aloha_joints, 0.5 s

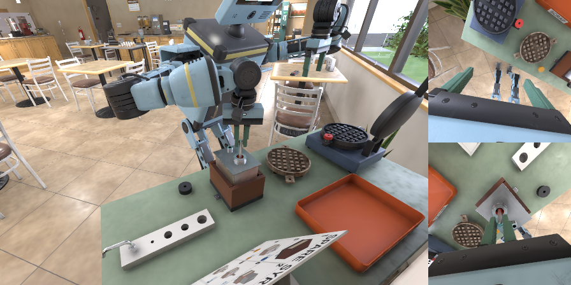R joints 116 64 -79 120 -85 99 -80, 430 -303 228, 0 0 -100, -70 -71 0, 14. L joints 126 38 -66 115 110 -113 83, 399 166 358, 0 1 -100, 0 -100 -1, 110. Torso joints 409. Base. Camera 759 -692 555, -64 54 -54, 66 75 -3
[2.191, 0.671, -1.156, 2.014, 1.925, -1.976, 1.442, 1.00, 2.021, 1.115, -1.381, 2.088, -1.486, 1.730, -1.388, 0.13, 0.409, 0.000, 0.000, 0.000]

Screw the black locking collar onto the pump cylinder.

[2.191, 0.671, -1.156, 2.014, 1.925, -1.976, 1.442, 1.00, 2.049, 1.107, -1.358, 2.077, -1.453, 1.767, -1.386, 0.18, 0.409, 0.000, 0.000, 0.000]
